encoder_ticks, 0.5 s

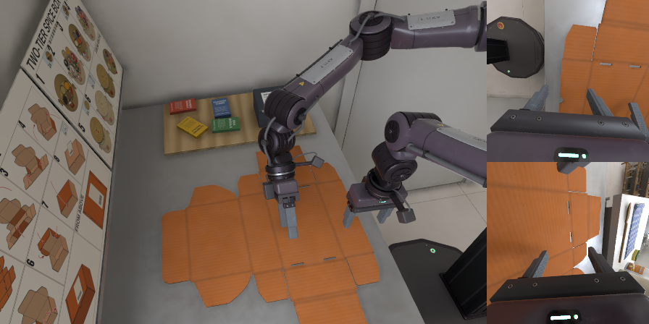R joints 80 27 -94 62 -53 29 131, 610 -38 925, 0 66 -75, 0 75 66, 78. L joints 105 5 -116 99 -63 7 93, 430 -23 923, 7 0 -100, 100 0 7, 76. Torso joints 758. Base. Camera 748 373 1653, -7 -65 -75, -99 16 -5
2961,2353,981,2751,1444,2380,3534,78,3247,2104,723,3169,1326,2131,3104,76,758,0,0,2048

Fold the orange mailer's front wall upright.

2947,2342,975,2733,1453,2378,3523,6,3228,2099,711,3159,1337,2114,3099,50,758,0,0,2048
